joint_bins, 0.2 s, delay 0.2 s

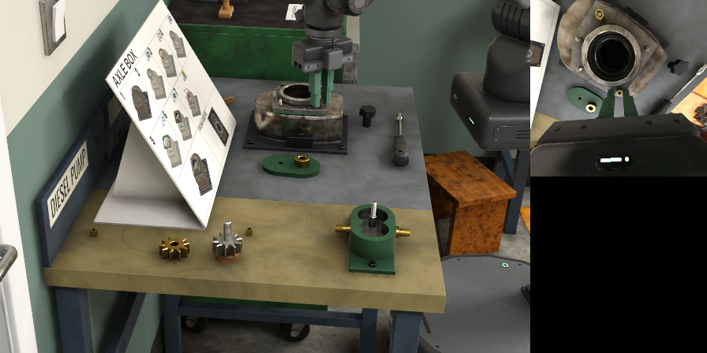R joints -30 40 83 0 57 94, 535 199 950, -1 0 -100, -90 -44 1, 14. Torso joints 475. Base. Camera 773 1700 1608, -8 -87 -48, -100 8 2

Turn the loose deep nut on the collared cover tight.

131 126 132 128 126 125 30 128 128 128 128
